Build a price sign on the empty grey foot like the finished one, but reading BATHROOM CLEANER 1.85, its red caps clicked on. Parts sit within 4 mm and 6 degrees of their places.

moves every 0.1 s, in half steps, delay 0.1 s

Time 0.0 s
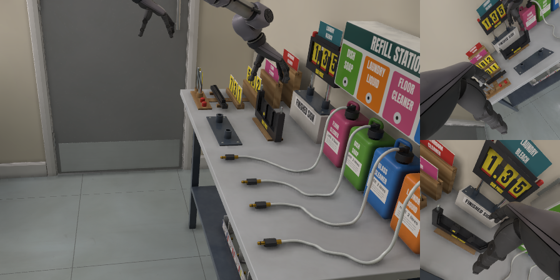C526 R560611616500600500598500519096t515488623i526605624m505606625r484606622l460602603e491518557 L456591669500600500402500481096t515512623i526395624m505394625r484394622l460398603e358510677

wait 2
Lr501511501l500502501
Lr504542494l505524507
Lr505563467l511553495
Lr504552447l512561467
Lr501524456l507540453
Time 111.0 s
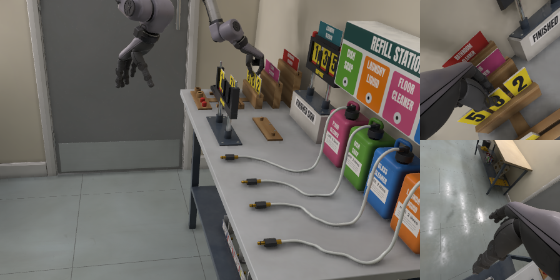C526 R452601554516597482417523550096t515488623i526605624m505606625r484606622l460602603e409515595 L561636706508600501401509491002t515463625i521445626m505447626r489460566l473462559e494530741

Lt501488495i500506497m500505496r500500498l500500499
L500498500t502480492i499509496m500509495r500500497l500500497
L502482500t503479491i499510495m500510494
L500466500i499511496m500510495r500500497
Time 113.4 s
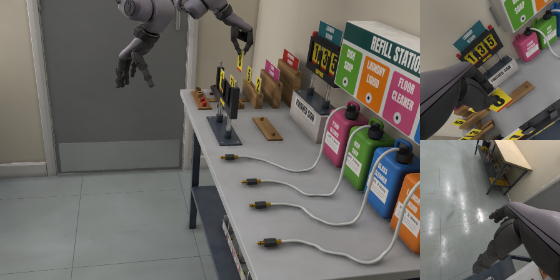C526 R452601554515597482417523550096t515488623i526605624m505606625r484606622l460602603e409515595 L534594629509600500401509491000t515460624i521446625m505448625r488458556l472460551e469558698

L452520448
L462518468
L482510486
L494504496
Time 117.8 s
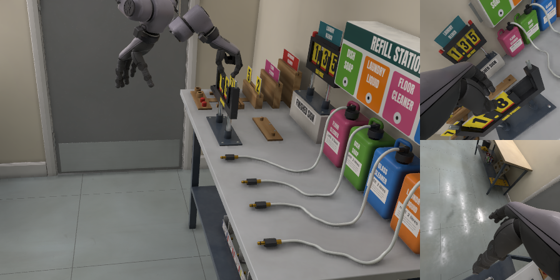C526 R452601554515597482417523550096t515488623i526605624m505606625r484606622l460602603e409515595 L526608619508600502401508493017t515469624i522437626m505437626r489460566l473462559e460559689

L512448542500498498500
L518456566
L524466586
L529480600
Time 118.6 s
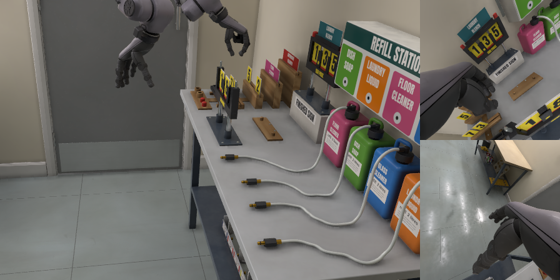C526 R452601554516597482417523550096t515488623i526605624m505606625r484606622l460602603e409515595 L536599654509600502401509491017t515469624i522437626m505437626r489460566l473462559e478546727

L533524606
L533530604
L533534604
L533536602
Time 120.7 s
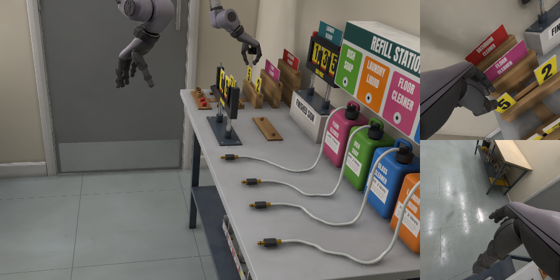C526 R452601554516597482417523550096t515488623i526605624m505606625r484606622l460602603e409515595 L559630723509600501401509490017t515469624i522438626m505437626r489460566l473462559e496518750

L500540498
L500524500t500495500i499506499m500506499
Lt500494500i499506500m500506500
Lt500494500i499506500m500505500
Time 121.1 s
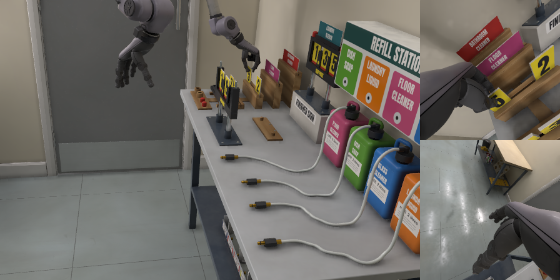C526 R452601554515597482417523550096t515488623i526605624m505606625r484606622l460602603e409515595 L559636723509600500401509491004t515464625i521445625m505445625r489460566l473462559e494524747

Lt500494500m500505500
Lt501495498i500504498m500502498
Lt501487495i499507497m500505497r500499498l500500498
L500498502t502479491i499511495m500508495r500500497
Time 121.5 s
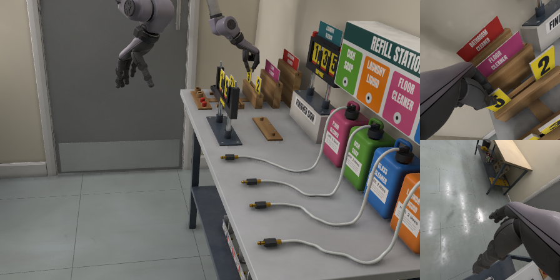C526 R452601554515597482417523550096t515488623i526605624m505606625r484606622l460602603e409515595 L559636723509600501401509491000t515462625i521447626m505448625r489460565l473462559e494524747

L500482500t503478490m500509495l500500497
L500462500t503478491i499513495m500510495r500500497
L500450492r500500497l500500498
L496450482t503479492l500500498
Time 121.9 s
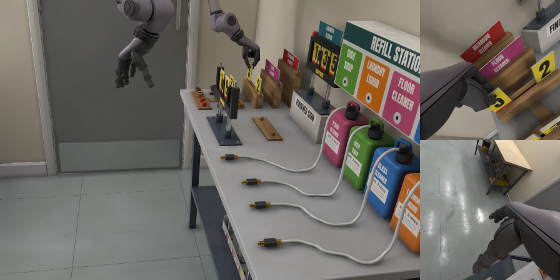C526 R452601554516597482417523550096t515488623i526605624m505606625r484606622l460602603e409515595 L559630723509600501401509491000t515461624i521447626m505448625r489460561l473462556e496517751

L490448454r500500497l500500498
L486446430
L485448408t503478491r500499497l500499498
L485456400
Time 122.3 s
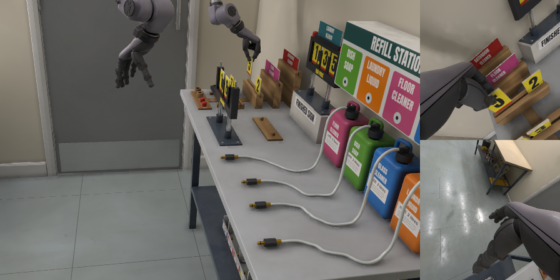C526 R452601554516597482417523550096t515488623i526605624m505606625r484606622l460602603e409515595 L556619710509600501401509491000t515461624i521447626m505448625r489460558l473462554e502510752

L487462394
L487464390500498500500m500509495r500499499l500499498
L487466388
L489470390
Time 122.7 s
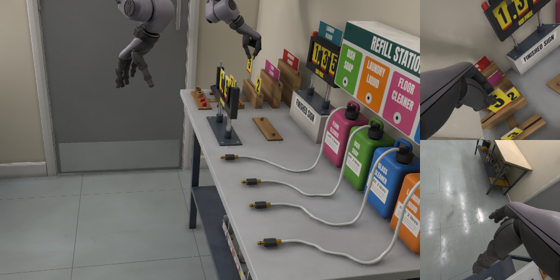C526 R452601554515597482417523550096t515488623i526605624m505606625r484606622l460602603e409515595 L553611688509600501401509490000t515461624i521447626m505448625r488458557l472461552e502517747

L491472390r500499499l500499499
L491474390
L489474388
L491474388
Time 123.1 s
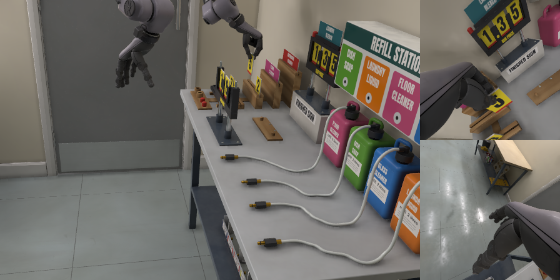C526 R452601554515597482417523550096t515488623i526605624m505606625r484606622l460602603e409515595 L551606666509600501401509490000t515461624i521447626m505448625r488457556l472460551e497533736

L491474386
L491478390
L487478388
L485478388
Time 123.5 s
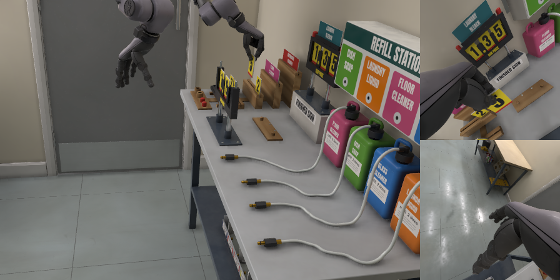C526 R452601554515597482417523550096t515488623i526605624m505606625r484606622l460602603e409515595 L549601642509600501401509490000t515461624i521447626m505448625r488457556l472460551e488549715

L481480390
L475484390
L465488392
L453492398
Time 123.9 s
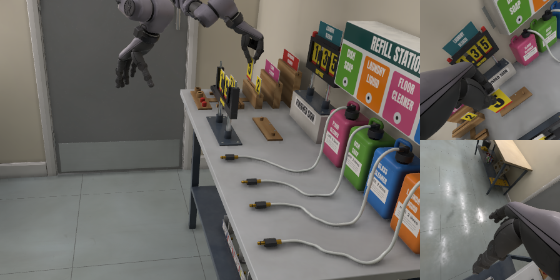C526 R452601554515597482417523550096t515488623i526605624m505606625r484606622l460602603e409515595 L544597620509600501401509490000t515461624i521447626m505448625r488457556l472460551e478557690

L443496412
L438502426
L446506448
L460506468
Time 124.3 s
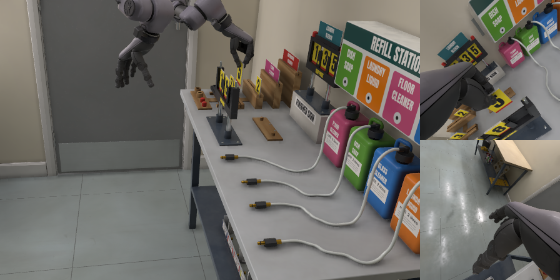C526 R452601554515597482417523550096t515488623i526605624m505606625r484606622l460602603e409515595 L532597604509600501401509490000t515461624i521447626m505448625r488457556l472460551e466558674

L480504488
hold
L500500500i499513494m500508496
hold
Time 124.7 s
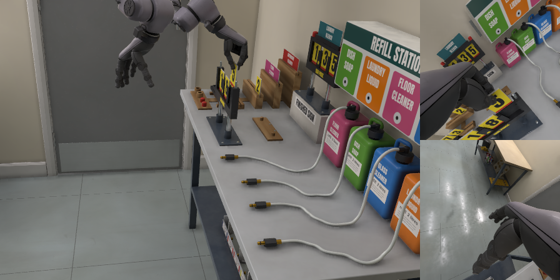C526 R452601554516597482417523550096t515488623i526605624m505606625r484606622l460602603e409515595 L530597602509600501401509490000t515461624i521447626m505448625r488457556l472460551e464558672

hold
hold
L498504498500496500500
L494506494498494498500
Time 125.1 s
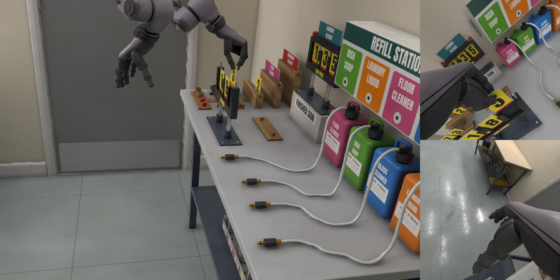C526 R452601554516597482417523550096t515488623i526605624m505606625r484606622l460602603e409515595 L529598602509600501401509489000t515461624i521447625m505448625r488457556l472460551e464558672

L494512494
L498516498
L500518500
L500516500
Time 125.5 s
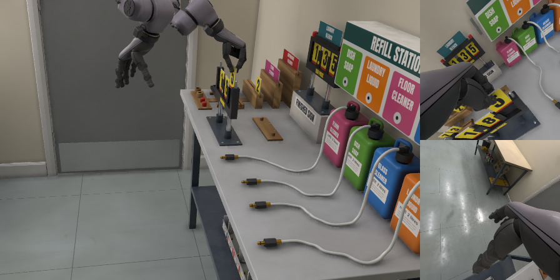C526 R452601554515597482417523550096t515488623i526605624m505606625r484606622l460602603e409515595 L529601601510600500401510487000t515461624i521447625m505448625r488457556l472460551e463558671

L500510500
hold
hold
hold
L500516500
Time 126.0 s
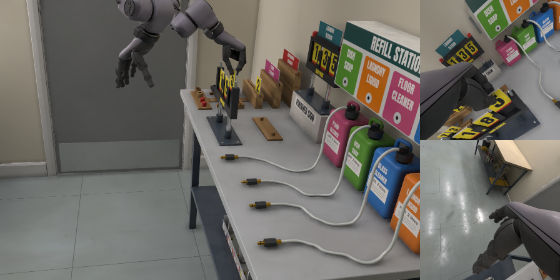C526 R452601554515597482417523550096t515488623i526605624m505606625r484606622l460602603e409515595 L529602601510600500401510487000t515461624i521448625m505448625r488457556l472460551e463558672

L500532500
L500548500
L500556500t503483494i499510496m500506497
L500550500t501494498i500503499m500502499
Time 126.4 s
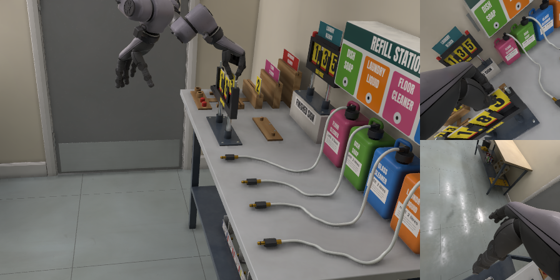C526 R452601554515597482417523550096t515488623i526605624m505606625r484606622l460602603e409515595 L529609601510600500401510487000t515461624i521448625m505448625r488457556l472460551e463558671

L500534500t500501500i500499500m500499500
L500518500
Lt500501500i500499500m500499500
hold
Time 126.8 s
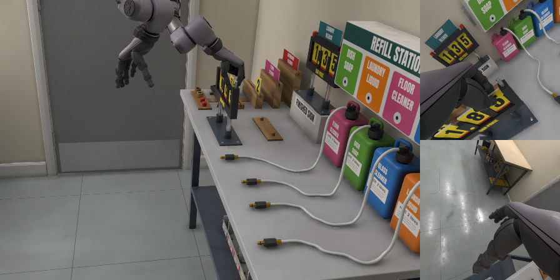C526 R452601554515597482417523550096t515488623i526605624m505606625r484606622l460602603e409515595 L529615601510600500401510487002t515463625i521446626m505446625r488457556l472460551e464558671

Lt500502500i500497500m500497500
Lt500506500i501493500m500493500r500501503l500501502
Lt500507500i501492500m500492500r500502506l501502505
Lt500504500r500502508l501502506
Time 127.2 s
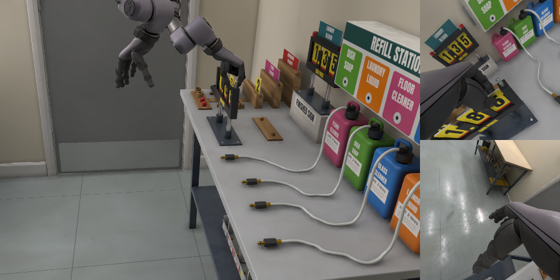C526 R452601554515597482417523550096t515488623i526605624m505606625r484606622l460602603e409515595 L529615601510600500401510487010t515467625i521441626m505442625r488458557l472460552e464558671

Lm500497500l500502505
Lr500500504l500501504
hold
L500496500r500500502l500500502
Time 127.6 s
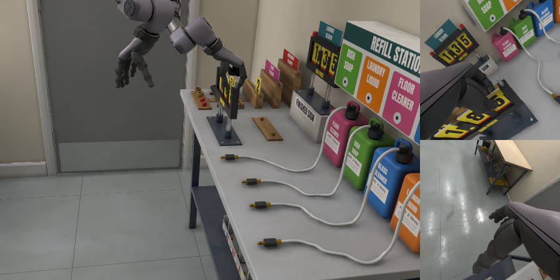C526 R452601554515597482417523550096t515488623i526605624m505606625r484606622l460602603e409515595 L529615601510600500401510487017t515470625i522437626m505437625r489460564l473463558e464558671

L500480500
L500464500m500499500
L502452506t500504500i500496500m500496500
L506450516t500507500i501492500m500492500
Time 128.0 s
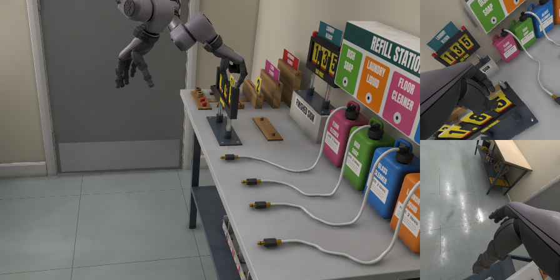C526 R452601554516597482417523550096t515488623i526605624m505606625r484606622l460602603e409515595 L529611601510600500401510488018t515470625i522437626m505437625r489460566l473463559e463558672

L512448538500498500500t500509500i501491500m500491500
L518452562502498502500
L524460586502498502500
L527472602502498502500
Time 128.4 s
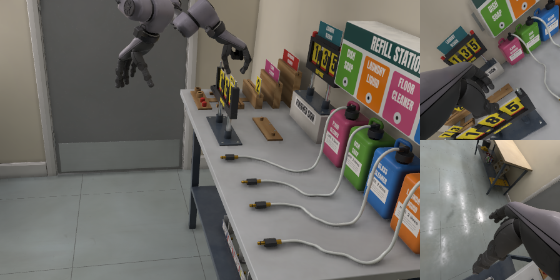C526 R452601554515597482417523550096t515488623i526605624m505606625r484606622l460602603e409515595 L531600611509600500401509487035t515478625i523428626m505428625r489460566l473463560e466559683

L525488608500496502500
L521504612
L517520610
L513534610502498502500
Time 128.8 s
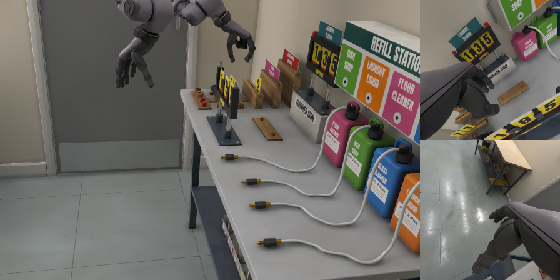C526 R452601554516597482417523550096t515488623i526605624m505606625r484606622l460602603e409515595 L536599633508600500401508485037t514479625i523427626m505427625r489460566l473463560e474556707

L507546606
L503554600500498502500
L495562596
L491568592500498502500
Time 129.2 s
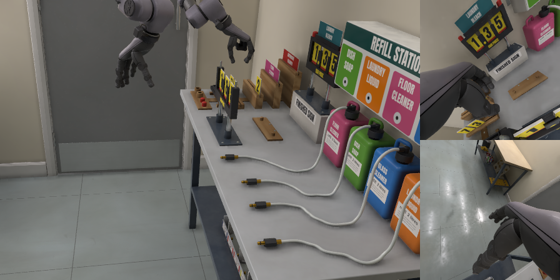C526 R452601554516597482417523550096t515488623i526605624m505606625r484606622l460602603e409515595 L537608654507600501402507484037t514479625i523427626m505427625r489460566l473463560e477547726

L485574588
L484576586500498500500
L480576582500498500500
L476578580
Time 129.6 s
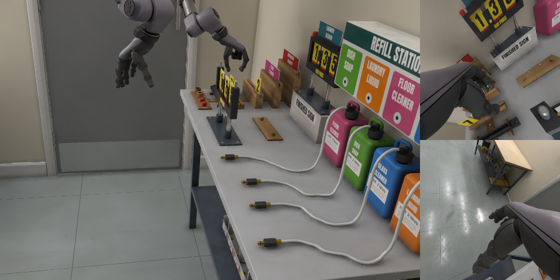C526 R452601554516597482417523550096t515488623i526605624m505606625r484606622l460602603e409515595 L535623673506600501402506483037t514479625i523427626m505427625r489460566l473463560e474542735

L470578578500498502500
L466578578
L466572576
L466564570
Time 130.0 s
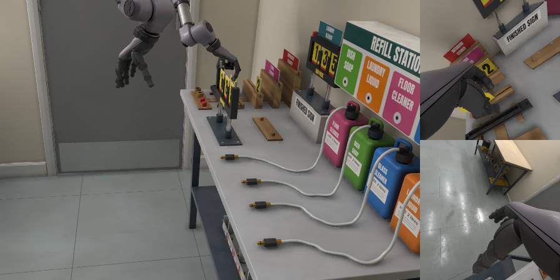C526 R452601554515597482417523550096t515488623i526605624m505606625r484606622l460602603e409515595 L528639689505600501402505481037t514479625i523427626m505427625r489460566l473463560e468541737

L472546552
L480532538
L492516520
hold
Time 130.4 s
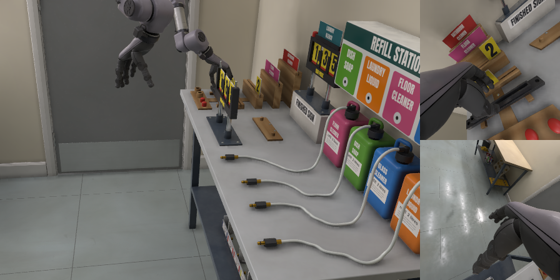C526 R452601554515597482417523550096t515488623i526605624m505606625r484606622l460602603e409515595 L523648699505600501402505482037t514479625i523427626m505427625r489460566l473463560e466541738

hold
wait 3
L500500498
hold
hold
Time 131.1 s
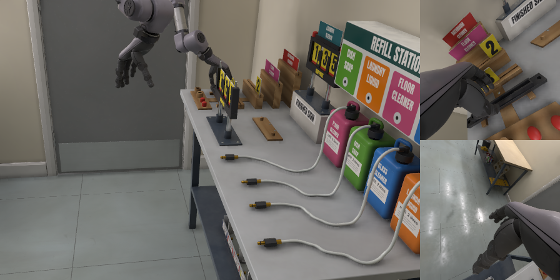C526 R452601554515597482417523550096t515488623i526605624m505606625r484606622l460602603e409515595 L523648699505600501402505481037t514479625i523427626m505427625r489460566l473463560e466541738

hold
L500512500
L500528500
L500544498
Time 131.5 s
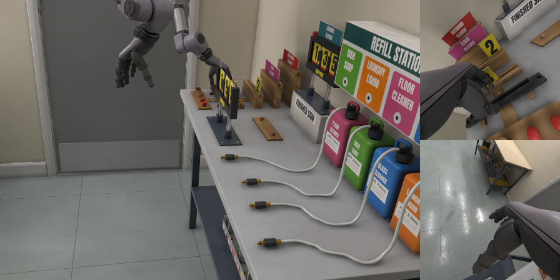C526 R452601554515597482417523550096t515488623i526605624m505606625r484606622l460602603e409515595 L523651699505600501402505482037t514479625i523427626m505427625r489460566l473463560e466542736

L500552498t501496500i500503500m500502500
L500546500t501493500i499507500m500505500
L500532500500498502500m500505500
L500516502t500494500i499507500m500505500
